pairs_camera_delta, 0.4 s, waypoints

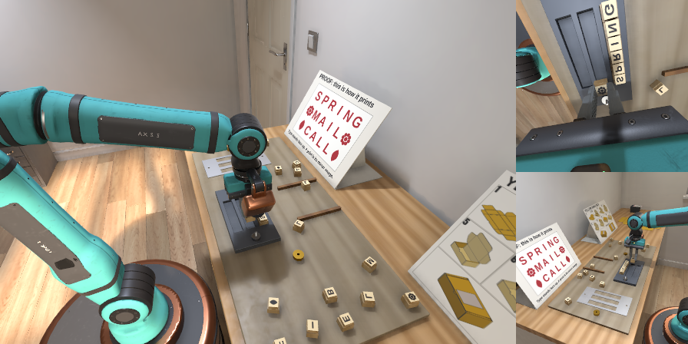R -23 103 745, 2 81 59, 95 -21 25, 19. Camera 1419, -2 -81 -58

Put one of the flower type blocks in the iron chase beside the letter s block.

position x=+0 y=+18 z=+12 grip=-6
